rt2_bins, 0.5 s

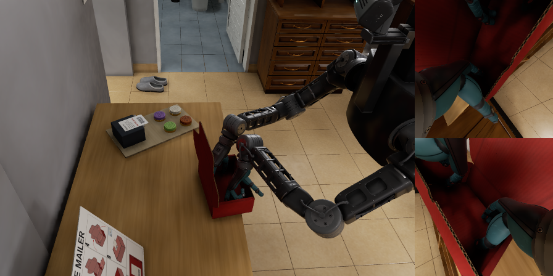R 559 -72 17, -3 7 -100, 77 63 2, 57, tips 15 13 124, 24 85 125, 5 83 125, -10 40 67. L 471 88 49, -45 47 -76, -88 -10 47, 96, tips 15 12 123, 24 -104 125, 7 -108 125, -10 -40 66. Base. Camera 719 830 1017, -9 -75 -66, -100 8 5

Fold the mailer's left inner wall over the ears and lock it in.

0 128 132 128 124 127 127 54 127 125 127 128 128 128 129 130 127 127 129 128 131 124 133 120 120 130 0 128 128 128 128 128 128 128 129 129 127 127 128 128 128 128
